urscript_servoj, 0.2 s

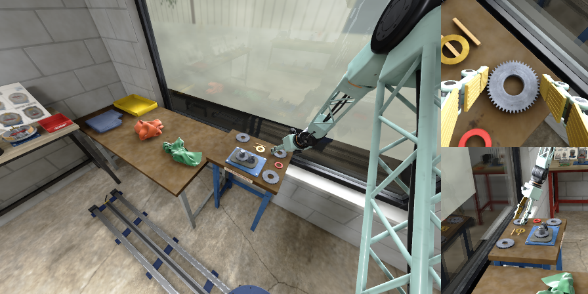R joints -14 49 110 123 15 35, 875 285 869, 41 33 -85, 62 -78 0, 95. Torso joints 161. Camera 49 254 1595, 61 39 -69, 54 -84 0
servoj([-0.2421, 0.8557, 1.9256, 2.1494, 0.2654, 0.6033])
rq_move(118)
set_torso([0.161])

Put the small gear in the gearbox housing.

servoj([-0.2465, 0.8315, 1.9322, 2.1046, 0.2538, 0.6538])
rq_move(135)
